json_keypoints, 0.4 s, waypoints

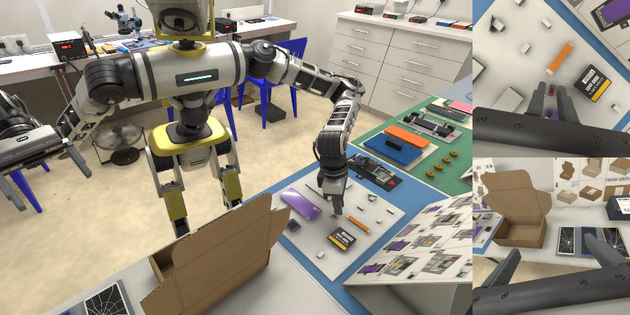R 288 -358 250, 78 36 -52, 45 -89 5, 110. L 443 279 45, 24 20 -95, 64 -77 0, 21. Base. Camera 766 -195 609, -71 33 -62, 42 91 0
{"right": {"points": [194.5, -400.8, 312.3, 258.6, -299.6, 246.7, 316.8, -415.7, 253.5]}, "left": {"points": [413.3, 254.7, 159.2, 455.5, 262.8, 45.3, 429.5, 294.4, 45.3]}, "base": [0.0, 0.0, 0.000]}

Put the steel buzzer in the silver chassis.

{"right": {"points": [194.3, -400.7, 312.2, 258.4, -299.5, 246.8, 316.6, -415.5, 253.6]}, "left": {"points": [413.9, 251.4, 156.3, 456.9, 259.7, 42.7, 430.7, 291.2, 42.5]}}
